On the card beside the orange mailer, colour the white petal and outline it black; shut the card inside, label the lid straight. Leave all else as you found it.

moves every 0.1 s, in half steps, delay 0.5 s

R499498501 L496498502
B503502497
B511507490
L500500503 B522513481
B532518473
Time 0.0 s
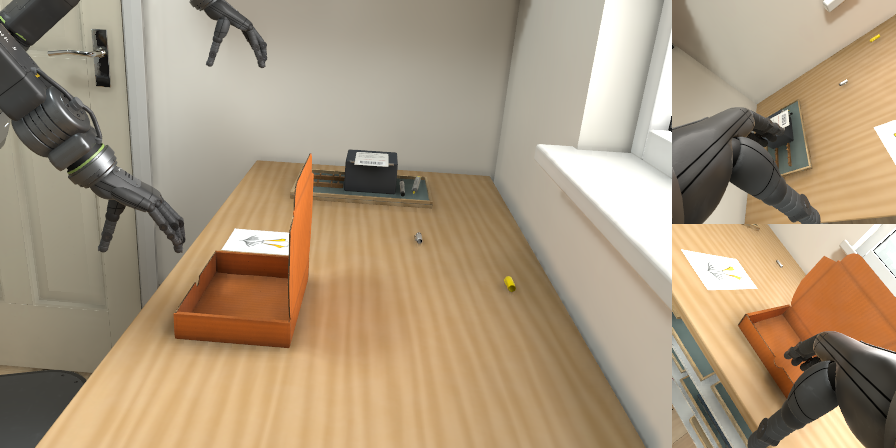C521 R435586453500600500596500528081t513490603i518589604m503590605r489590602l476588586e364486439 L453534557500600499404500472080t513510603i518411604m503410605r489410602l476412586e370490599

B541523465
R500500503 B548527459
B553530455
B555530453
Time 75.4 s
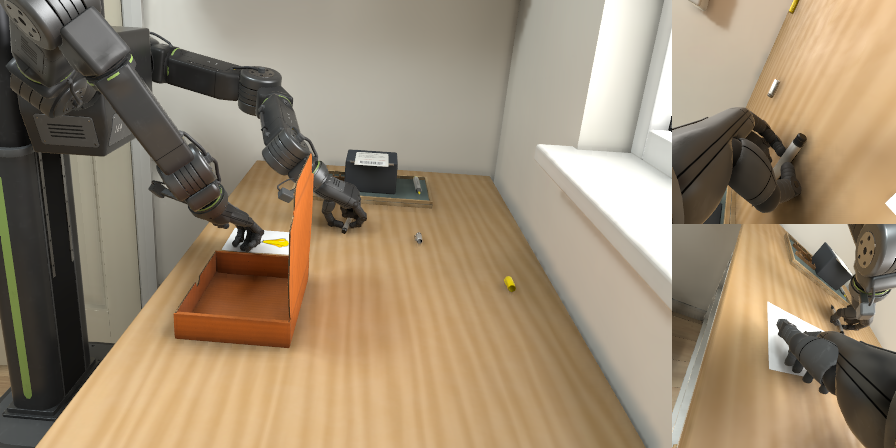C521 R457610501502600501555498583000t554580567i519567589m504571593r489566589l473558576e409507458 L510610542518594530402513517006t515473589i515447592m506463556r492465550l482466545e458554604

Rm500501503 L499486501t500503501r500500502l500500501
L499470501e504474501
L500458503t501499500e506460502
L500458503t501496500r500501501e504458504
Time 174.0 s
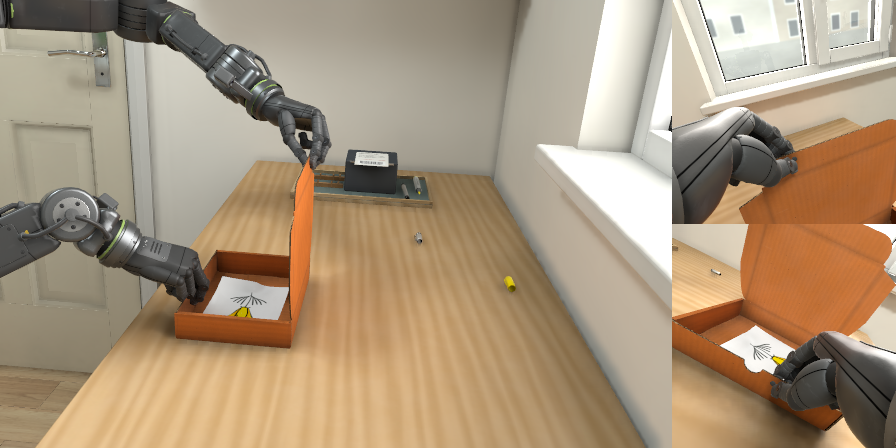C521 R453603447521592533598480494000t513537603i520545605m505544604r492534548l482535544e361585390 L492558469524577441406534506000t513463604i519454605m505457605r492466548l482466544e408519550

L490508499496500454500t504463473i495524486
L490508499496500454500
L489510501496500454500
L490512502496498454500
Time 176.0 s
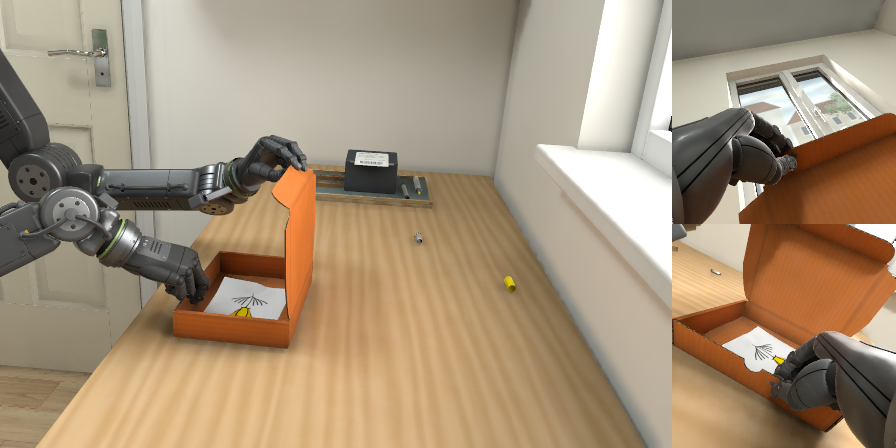C521 R453602447521592533598479494000t513537604i520545605m506544605r491536547l482535543e361585390 L488563470577508437490600501000t514460602i520452606m505454606r491464547l482465543e382577504

Rt505538473 L504518504e516488506
L503514505502500504500i494522487m497526481e501498508
L499502507504500520500t508463471i495521488m498525484e466528518
L495486506504500535500
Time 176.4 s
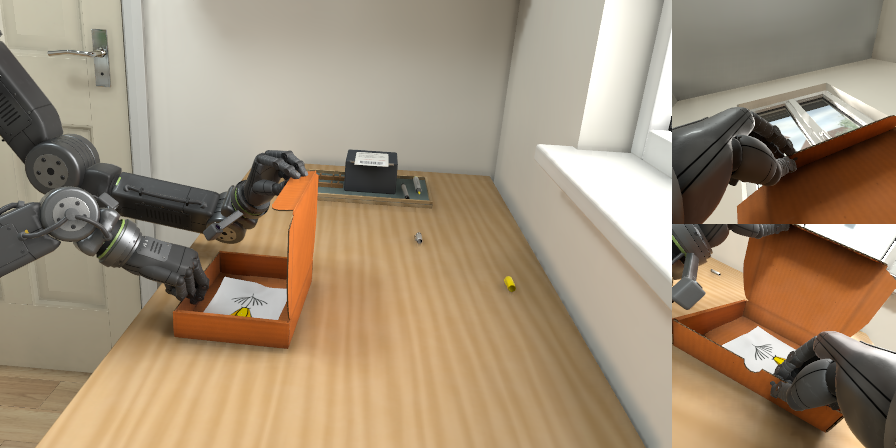C521 R453602447521592533598479494000t513537604i520545605m506544605r491536547l482535543e361585390 L488566470577489438513599498000t512462603i520454605m505453606r491464547l482465543e391571504

L490480505504500544500
L490480505503500545500
L492484503501500538500m498523486
L495488503501498533500
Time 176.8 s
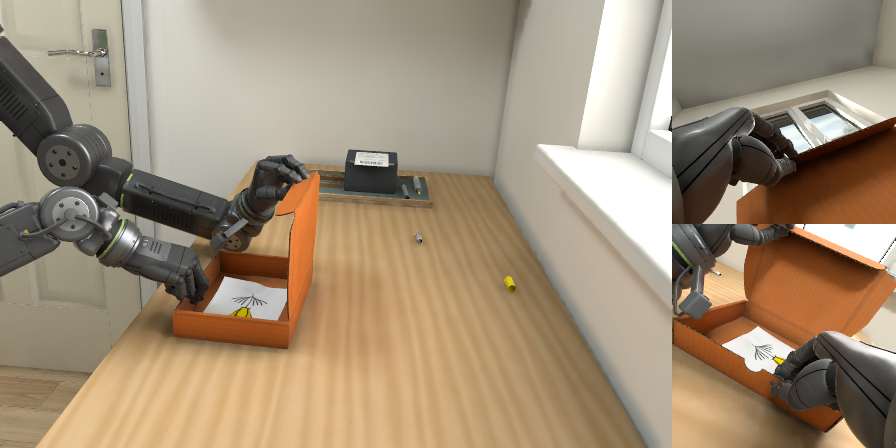C521 R453602447521592533598479494000t513537604i520545605m506544605r491536547l482535543e361585390 L489566469577488437515599499000t512462603i520454605m506452606r491464547l482465543e392571505

L497492503500498527500
L499492501502500525500
L499492501502500525500
L501492501502500525500
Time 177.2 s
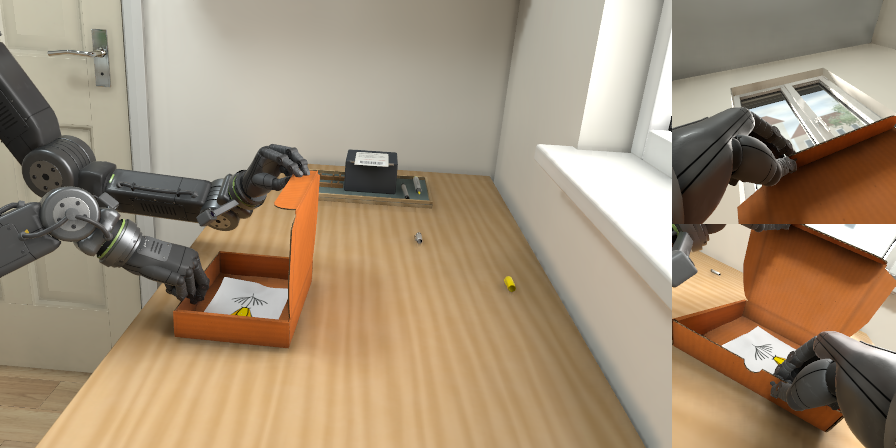C521 R453602447521592533598479494000t513537604i520545605m506544605r491536547l482535543e361585390 L489564470577509437489599501000t513462603i519454605m505454605r491464547l482465543e381578511

L501490501502500525500
Rt504537473i494476485 L501490501502502525500t504470480i497517491m498517490
L503488500502502531500t501489495i499506498m500506497
L503486500504500535500t500501500i500499500m500499500
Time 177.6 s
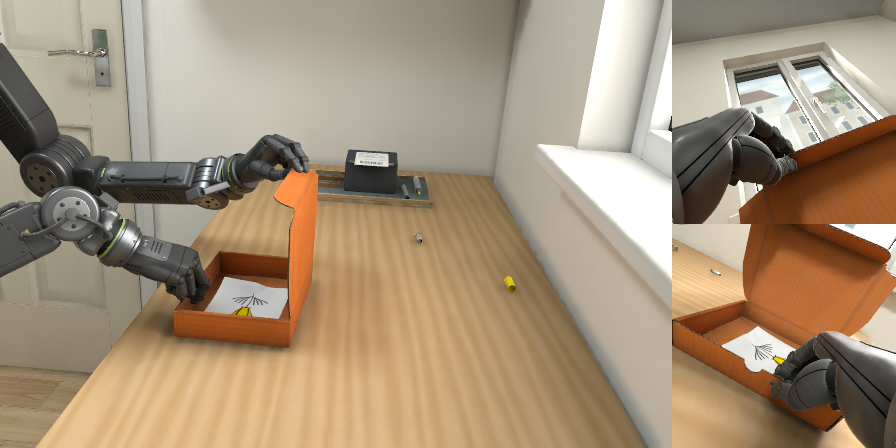C521 R453602447521592533598479494000t513537604i520545605m506544605r491536547l482535543e361585390 L488562470575523438472596502000t513462603i519454605m505454606r491464547l482465543e379578518

L501490501503500527500t500501500m500498500
L499496501501500514500t500501500i500498500m500498500
Lt500501500i500498500m499498500
Lt500506500i500495500m499495500r500501501l500500501
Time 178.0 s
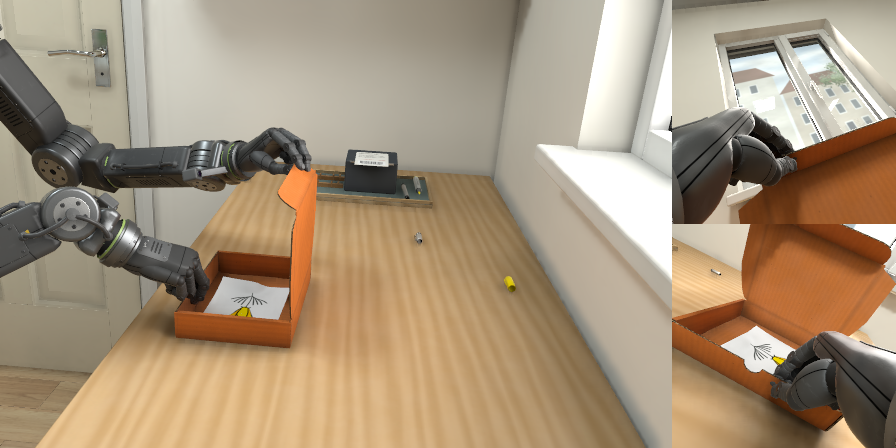C521 R453603447521592533598480494000t512537604i520545605m506544605r491536547l482535543e361585390 L489561470570535438457590503000t514462603i519453605m506455606r491464547l482465543e382574529

Lt499514500i500489500m499490500r500502503l500500502
Lt499514501i500489500m500490500r500501505l500501503
Li500494500l501502505
Lr500500502l500501503
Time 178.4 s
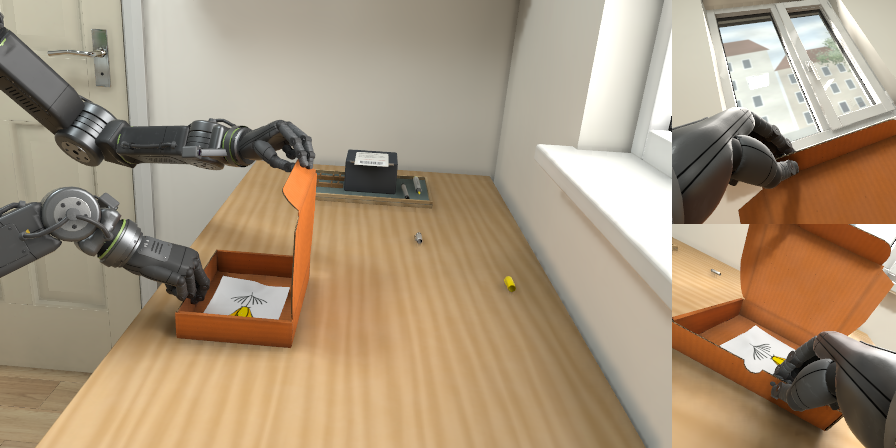C521 R453603447521592533598480494000t512537604i520545605m506544605r491536547l482535543e361585390 L489560470564546438444583503001t514465604i519451605m506452606r491464547l482465543e386567537

Lt500502500r500500502l500500502
L496496502r500500502l500500501
L486490509l501501502
L477484520r500500502
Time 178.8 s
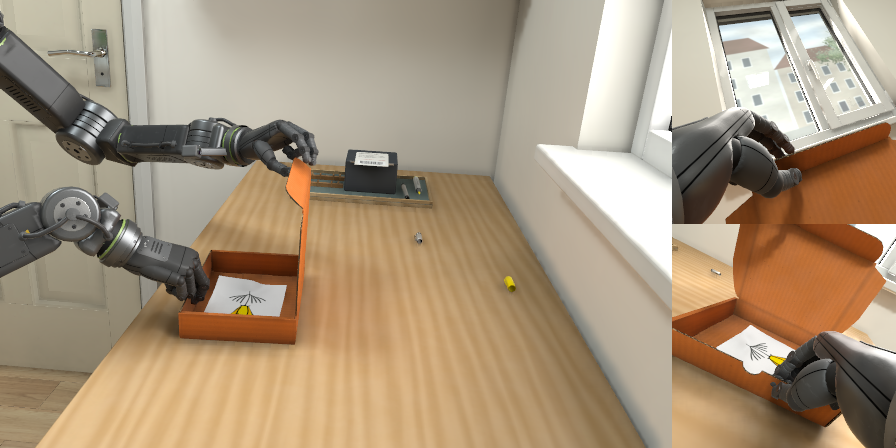C521 R453603447521592533598480494000t512537603i520544605m506544605r491536547l482535543e361585390 L489560470564546438444583503023t513478604i519441605m505442606r491466551l482466545e386567537

L471480533496498504500
Rt504530483i496483491m498484490 L472478544492496512500
Rt501511496i499494498m499494497 L481484558480494525500
Rt500499500i500501500m500501500 L491490567471492536500
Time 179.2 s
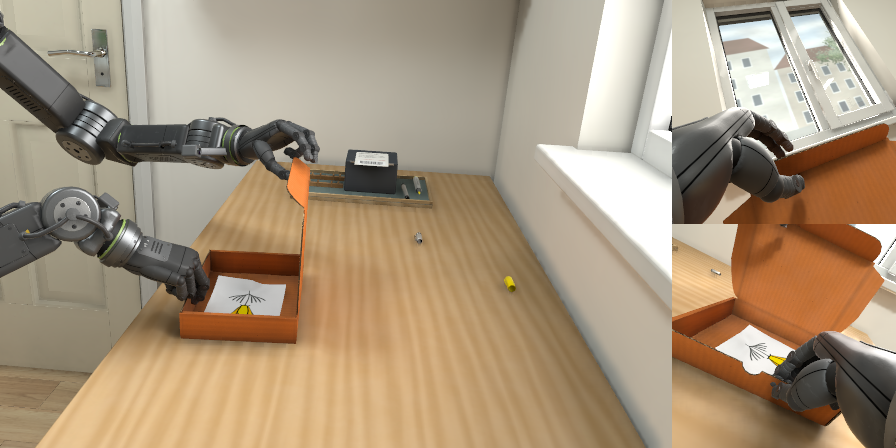C521 R453603447521592533598480494000t512537603i520544605m506544605r491536547l482535543e361585390 L489560471564546438444583503027t513480604i519440605m505441606r491466554l482467549e386567538

Ri500501500 L504502562463490545500
Rt500499500i500502500m500502500 L512510550463488548500
Rt500499499i500502499m500502499 L519518538462488549500
R497496497t500494500i500506500m500505500r500499501l500500501 L523522528462488549500
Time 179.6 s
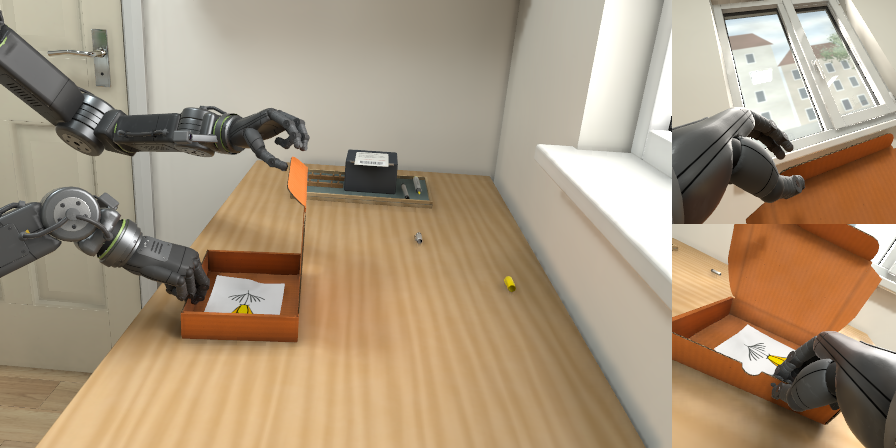C521 R453602447521592533598480494000t511536604i520544605m505545605r491536547l482535543e361585390 L484556478562547437438579498027t513481604i519440605m505441606r492466555l482468550e382564548

R494480492t501487500i500511500m500510500r500500503l501498502 L527526524462488549500
R492460482501502499500t501487500i500511500m500511500r500499503l500499503 L528528520463486550500
R498446463508506499500t501491500i500507500r500497504l501498504 L528530517465488549500
R511440446517510499500r500499505l500499505 L525532508467488546500
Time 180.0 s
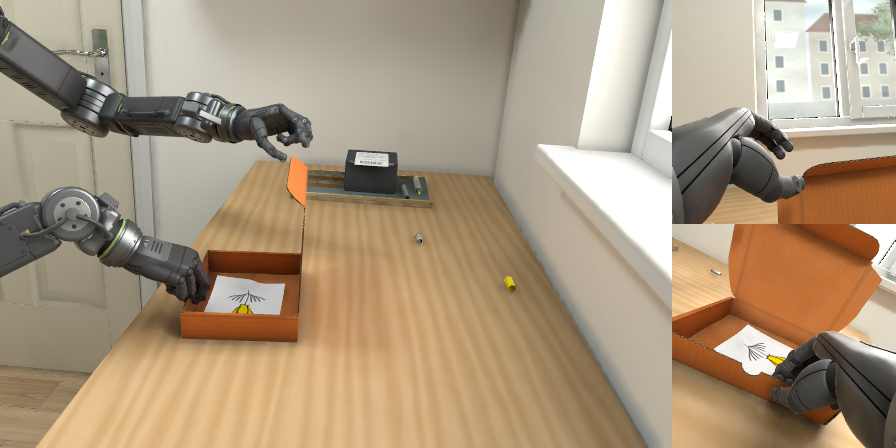C521 R453603447521592533598480494001t512533604i520547605m505547605r491536547l482535543e361585390 L486558488553548430420555477027t513481604i519440605m505441606r492466555l482468550e382557555

R525440426527514497500 L518534495476492533500e526486488
R537442413532516497500r500501503 L509536481487494521500e519502482
R544444405538518496500 L502524480
R546444402541520496500
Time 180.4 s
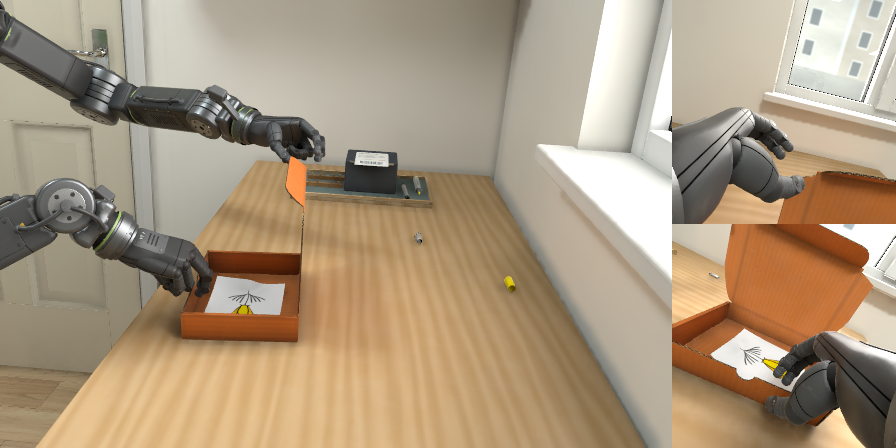C521 R452597444522591534598479492025t512521604i520558605m506558605r492534551l482533546e361585388 L491563492544545422410520461027t513481604i519440605m505441606r492466555l482468550e387552556

R549444405541522496500 L498502496500500500500
R556446413544524496500e520486478
R570452433546524496500
R585460455549526496500 L497498500
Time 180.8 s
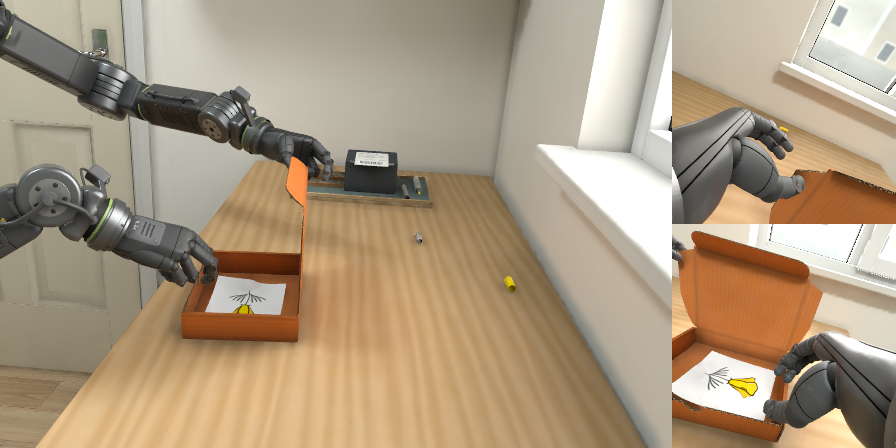C521 R459586430527583548596481479028t513519604i520559605m506560605r492534555l482532549e362583381 L494569490540542419410500456027t513481604i519440605m505441606r492466555l482468550e390551554

R595466480549526496500
R594474500546526496500r500499500
R571482523534520495500e549496554
R540490536520512496500e532494533
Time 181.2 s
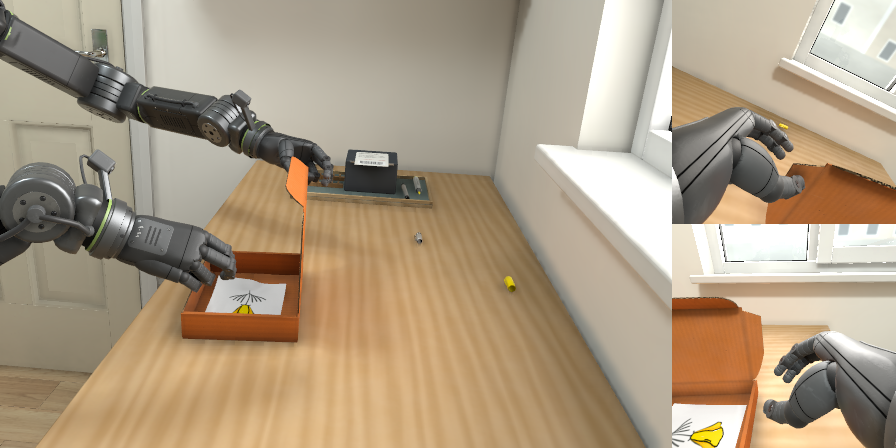C521 R470576415537567565591487462028t513519604i520559605m506560605r492534555l482532549e365580376 L494570490540542419410500456027t513481604i519440605m505441606r492466555l482468550e391551553

R516496530507506498500e516496515
hold
hold
hold
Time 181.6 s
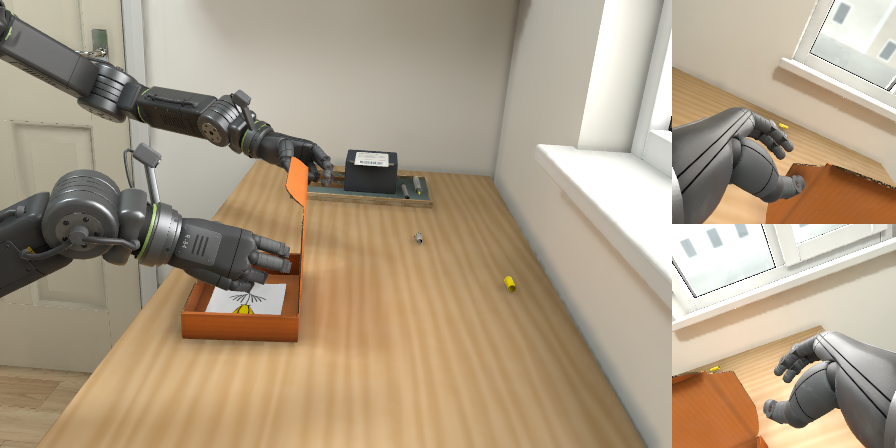C521 R487570413548545575585499447028t513519604i520559605m506560605r492534555l482532549e376580385 L494570490540542419410500456027t513481604i519440605m505441606r492466555l482468550e390551553

hold
hold
hold
R496498502
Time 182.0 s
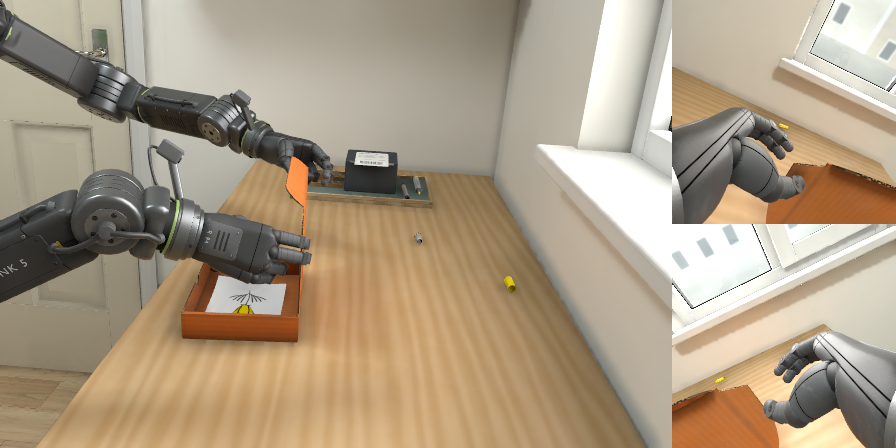C521 R489570417550543575583500444028t513519604i520559605m506560605r492533555l482532549e377579387 L493570490540542419410500456027t513481604i519440605m505441606r492466555l482468550e390551553

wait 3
R515500513500490500500t500501500i500499500m500499500 L486498504500490500500t500499500m500501499
R527500527500482500500t500503500 L476498509500482500500t500497500i501503500m500503500
R525498533500484500500t500501500m500498500 L479500508500482500500t500496499i500502499m500503499
R510498531t500502500m500499500 L489498501t501491498i500504499m500505499r500500499l500499499
R502498528500496500500t501508498i499496499m500496499r500501499l501501499e510496509 L496500486t500499500i500501500m500501500r500500501l500499500
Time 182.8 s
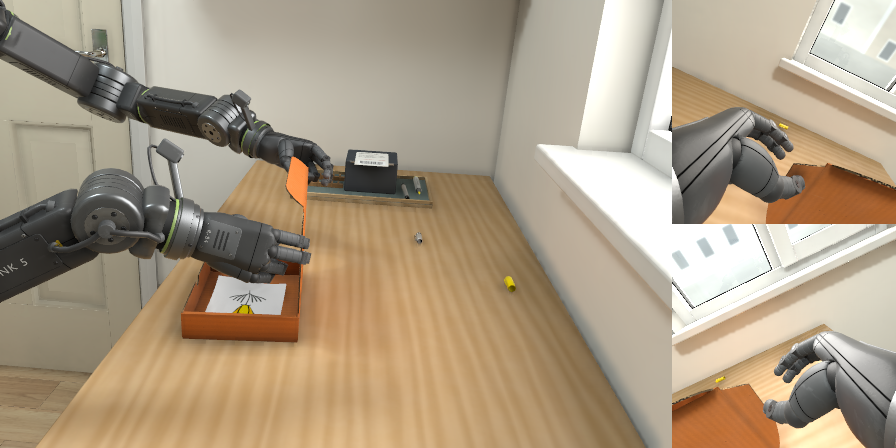C521 R489570418550543575583500444028t513519604i520559605m506560605r492533555l482532549e377579387 L493570490540542419410500456027t513481604i519440605m505441606r492466555l482468550e390551554

R499498528t500503500i500496500m500496500r500500501l501500501e507498507 L499498477t500496499i500502500m500502499r500500499l500500499
R497498524t500502501r500500501l500500501e506498505 L500498476t499503501i500500501m500501501r500500501l500500501
R497498519t499498501i500501501m500500501l500500501e503500508 L499498480t500501500i500499500m500500501
R498498511t500507498i500498499m500497499r500500499l500501499e502500507 L498498487t501494499i500503499m500503499r500500499l500500499
